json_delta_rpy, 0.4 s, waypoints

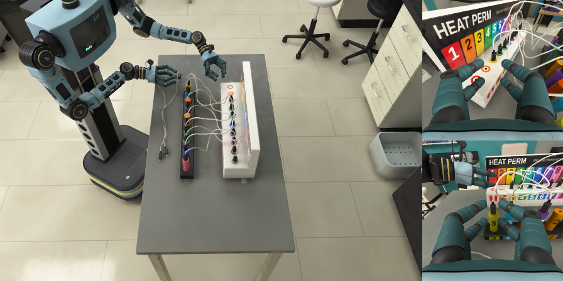R 362 184 164, 85 50 -17, 50 -86 -3, 18, tips 18 -17 131, 19 17 131, -19 17 131, -19 -17 131. L 550 304 162, 81 -49 -32, -51 -86 3, 28, tips 19 22 131, 19 -22 131, -19 -22 131, -19 22 131. Base. Camera 1104 -764 1306, -28 50 -82, 87 49 0

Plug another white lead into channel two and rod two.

{"right": {"position": {"x": -41.4, "y": -33.9, "z": 18.5}, "rotation": {"roll": -3.9, "pitch": 3.9, "yaw": 4.9}, "thumb": {"thumb_x": 0.0, "thumb_y": 0.1, "thumb_z": 0.0}, "index": {"index_x": 0.0, "index_y": -0.1, "index_z": 0.0}, "middle": {"middle_x": 0.0, "middle_y": -0.4, "middle_z": -0.1}, "ring": {"ring_x": 0.0, "ring_y": 0.4, "ring_z": -0.1}}, "left": {"position": {"x": -60.5, "y": 75.5, "z": 18.2}, "rotation": {"roll": 13.3, "pitch": 18.7, "yaw": -0.1}, "thumb": {"thumb_x": 0.0, "thumb_y": -0.2, "thumb_z": -0.1}, "index": {"index_x": 0.0, "index_y": 0.1, "index_z": 0.1}, "middle": {"middle_x": 0.0, "middle_y": 0.2, "middle_z": 0.1}, "ring": {"ring_x": 0.0, "ring_y": 0.4, "ring_z": 0.5}}, "base": {"forward": -0.1, "left": 0.0, "turn_left": 0.0}}
